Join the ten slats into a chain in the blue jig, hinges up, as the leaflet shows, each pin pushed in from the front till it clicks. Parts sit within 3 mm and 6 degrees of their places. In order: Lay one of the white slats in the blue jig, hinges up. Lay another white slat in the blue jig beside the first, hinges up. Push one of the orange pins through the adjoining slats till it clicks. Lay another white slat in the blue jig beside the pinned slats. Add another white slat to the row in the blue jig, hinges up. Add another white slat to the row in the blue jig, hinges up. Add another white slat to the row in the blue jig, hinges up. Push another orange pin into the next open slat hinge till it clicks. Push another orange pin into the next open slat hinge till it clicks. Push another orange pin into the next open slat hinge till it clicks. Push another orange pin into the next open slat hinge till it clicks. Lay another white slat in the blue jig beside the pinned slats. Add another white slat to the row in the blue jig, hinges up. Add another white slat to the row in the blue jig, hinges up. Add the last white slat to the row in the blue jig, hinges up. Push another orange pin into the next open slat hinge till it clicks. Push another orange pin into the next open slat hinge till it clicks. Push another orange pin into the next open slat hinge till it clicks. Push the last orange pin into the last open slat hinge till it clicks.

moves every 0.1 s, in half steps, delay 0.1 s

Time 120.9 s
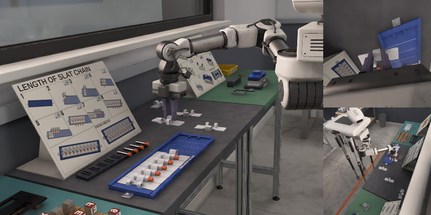C516 R502600560499600500581501442021e590534586

B484534500
B487527500
B491519500
B496510500
hold
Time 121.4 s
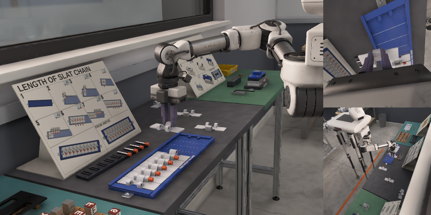C516 R501600545499600501581501442021e589534569

hold
hold
hold
hold
R510502482500494500500
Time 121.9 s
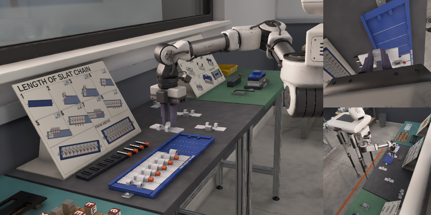C516 R501600545499600500581501442021e589534568

R522504464498488499500
R530504450500484497500
R531506449500484497500
R524516458501488498500
R517528473498492499500
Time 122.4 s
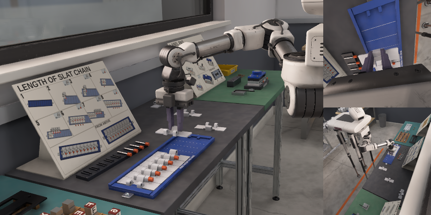C516 R507602535500600500587500451021e590533568

R509536487498496499500
R503540495
R501526498
hold
R500500500
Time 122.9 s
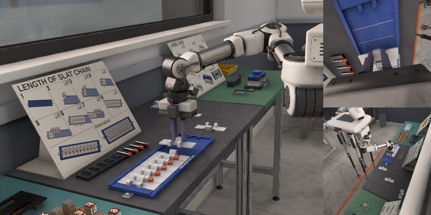C516 R509609533501600500588499453021e590536569

hold
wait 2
R503510500500500503500
R507520500
R507524500
R502520501
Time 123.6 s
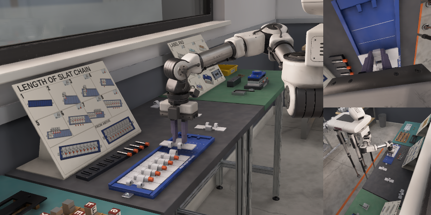C516 R509611533500600500588500453021e591537569

R497514500
R496508502
R496506502
R497506500
R497506498
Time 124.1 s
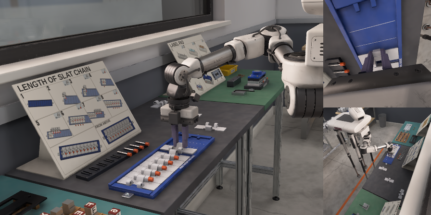C516 R509614533500600500588500453021e590538569

R498504496
R498502496
R499502494
R497500493
R496502492
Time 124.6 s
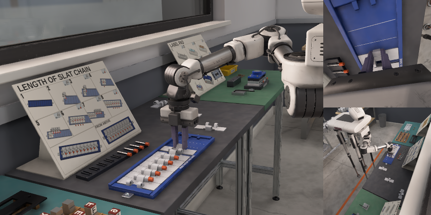C516 R509615532499600500588501453021e590539569

R493502493
R493502493
R493502493
hold
R497502498
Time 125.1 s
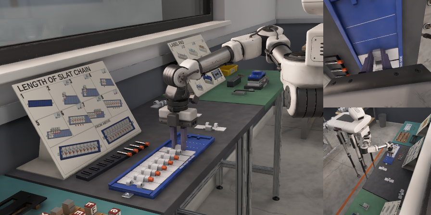C516 R508615530500600500588500453021e588538569

hold
hold
R500500500500500500500
hold
hold
hold
R500500500500500500512
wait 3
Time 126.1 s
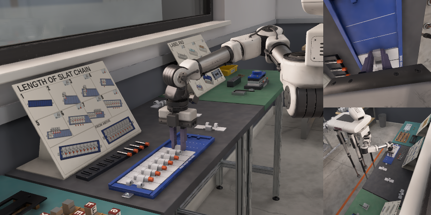C516 R508615530499600500588501453027e588538569

hold
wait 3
R499478502
R501456506
R507436517
R518436530500498500503
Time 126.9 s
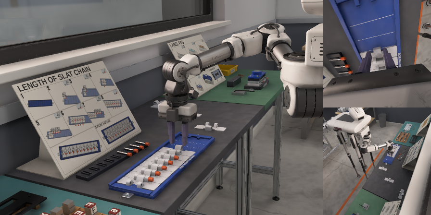C516 R508609530499600500588501453033e588536569

R530454551
R542480566
R554498587498498499500
R561502601e589526494
R565504609500498500500
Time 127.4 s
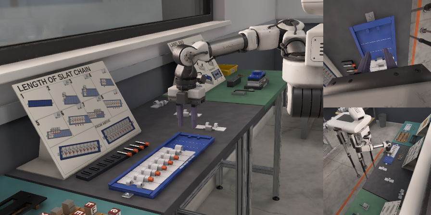C516 R517602546500600500589500454036e603534567

R566504607500496500500
R566504607
R564506604501498498500
R553516588
R541528567501498498500
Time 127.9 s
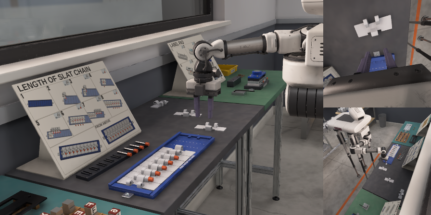C516 R533603573499600499590500456036e622540563

R524536539
R512538518
R503526507
hold
R500502500
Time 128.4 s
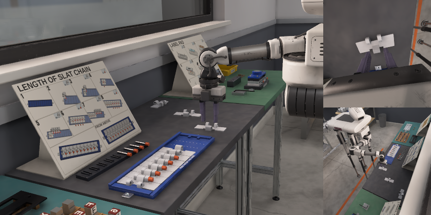C516 R538610580500600499590500457036e626544563

hold
hold
R496514499
R494526498500498500500
R494534498
R498530499
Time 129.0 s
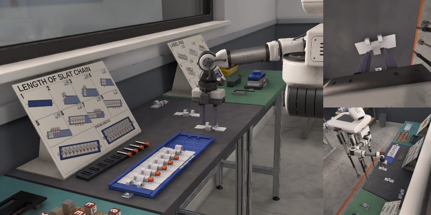C516 R537614580500600500591500458036e626545564

R500518500e503516502
R500506500
hold
R500500500502500501474
hold
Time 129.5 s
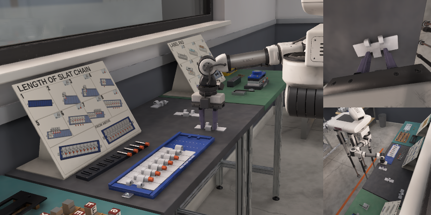C516 R537617580500600500591500458036e626548564

R500500500500500500500
hold
hold
hold
hold
